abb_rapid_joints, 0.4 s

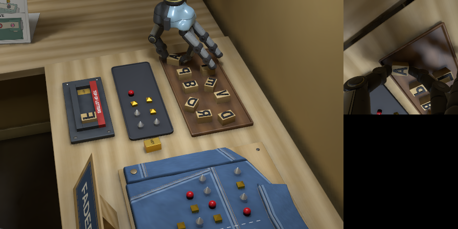R joints -45 53 -6 84 8 44 53, 642 503 10, -1 0 -100, 95 -30 -1, 34, tips 0 -31 176, 30 124 158, 0 26 178, -30 123 158. Torso joints 495. Camera 709 -760 873, -5 76 -65, 100 4 -2
MoveAbsJ [-44.5,53.3,-6.1,83.9,7.8,43.7,52.7], vmax, fine, tool0;
g_MoveTo 34.3;
Set_thumb [0.0,-31.4,176.2];
Set_index [30.3,123.5,158.1];
Set_middle [0.0,26.2,178.0];
Set_ring [-30.3,122.9,158.4];
Set_torso [494.7];

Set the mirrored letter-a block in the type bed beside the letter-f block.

MoveAbsJ [-42.3,46.9,-2.8,89.0,3.3,44.4,40.0], vmax, fine, tool0;
g_MoveTo 17.5;
Set_thumb [0.0,-18.3,172.1];
Set_index [30.3,110.1,168.6];
Set_middle [0.0,7.7,171.7];
Set_ring [-30.3,110.7,168.0];
